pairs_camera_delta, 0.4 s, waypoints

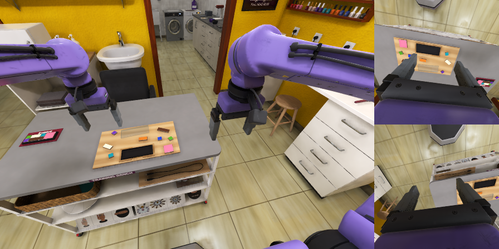R 124 20 409, 0 71 70, -98 14 -14, 94. L -283 -2 483, 0 71 70, -98 14 -14, 94. Base. Camera 625, 0 -71 -70

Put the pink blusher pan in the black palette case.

R: position x=+1 y=+0 z=+0 rotation rx=+0.0 ry=+0.0 rz=+0.0 | L: position x=+1 y=+0 z=+0 rotation rx=+0.0 ry=+0.0 rz=+0.0 | base forward=+76 left=-7 turn_left=-10.6
